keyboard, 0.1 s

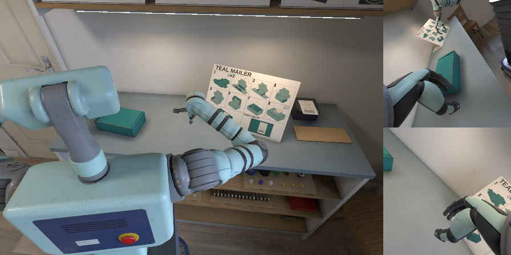R -9 700 758, -9 100 1, 9 0 100, 33, tips 13 17 104, 18 63 105, 3 62 105. L -573 680 766, 1 100 0, -94 1 -33, 34, tips 13 -16 104, 18 -63 105, 4 -63 105. Base. Camera 820, -1 71 71, 100 1 0

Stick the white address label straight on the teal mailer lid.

R> d23 s6 q1 l1 L> x1
